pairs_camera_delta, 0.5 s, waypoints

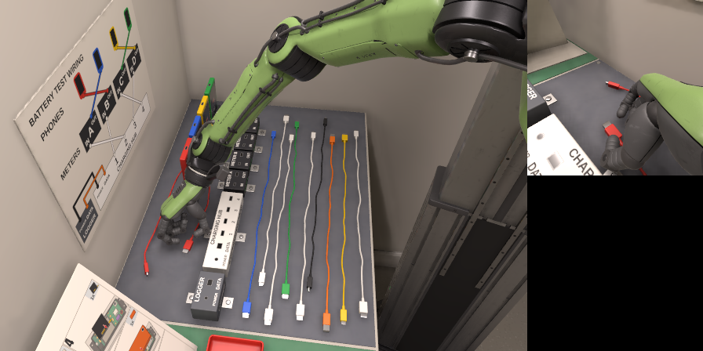R -169 148 970, 18 91 37, -94 27 -22, 17, tips 17 25 106, 17 70 108, 6 43 74, -10 40 66. Base. Camera 824, 0 -69 -73

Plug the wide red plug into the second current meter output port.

position x=+0 y=+15 z=+17 rotation rx=+0.2 ry=+2.0 rz=+4.1 grip=+1 thumb thumb_x=+0 thumb_y=+0 thumb_z=+0 index index_x=+0 index_y=+0 index_z=+0 middle middle_x=+0 middle_y=+0 middle_z=-1 ring ring_x=+0 ring_y=+1 ring_z=+1
